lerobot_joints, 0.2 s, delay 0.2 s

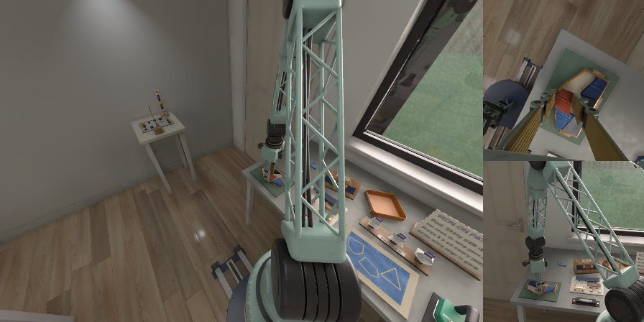R joints 39 42 128 -3 10 125, 491 -381 56, 0 -1 -100, 33 -94 1, 45. Torso joints 173. Base. Camera 47 161 808, 59 -43 -68, -59 -80 0
{"j1.pos": 39.3, "j2.pos": 42.5, "j3.pos": 127.7, "j4.pos": -3.1, "j5.pos": 9.6, "j6.pos": 124.5, "grip.pos": 25, "t1.pos": 173.4, "forward.pos": 0.0, "left.pos": 0.0, "turn_left.pos": 0.0}

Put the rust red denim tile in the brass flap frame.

{"j1.pos": 39.6, "j2.pos": 42.8, "j3.pos": 127.7, "j4.pos": -0.4, "j5.pos": 9.4, "j6.pos": 121.3, "grip.pos": 25, "t1.pos": 173.5, "forward.pos": -0.1, "left.pos": 0.0, "turn_left.pos": 0.0}
